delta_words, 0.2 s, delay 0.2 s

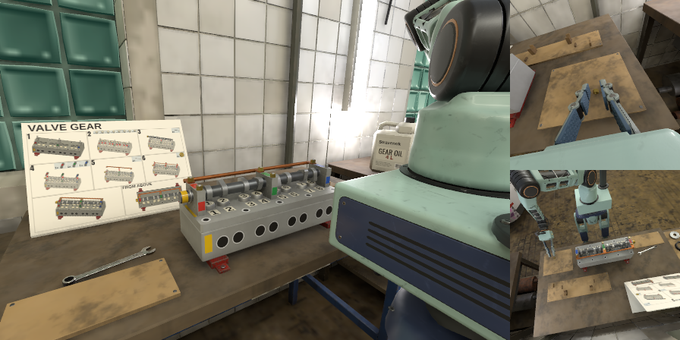R 434 285 784, -47 55 69, 83 0 56, 25. Base. Camera 1159, 1 27 96, 100 -2 0

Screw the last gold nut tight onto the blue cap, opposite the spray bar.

R left 8 up 5 away 9 tipnear 24 tipright 16
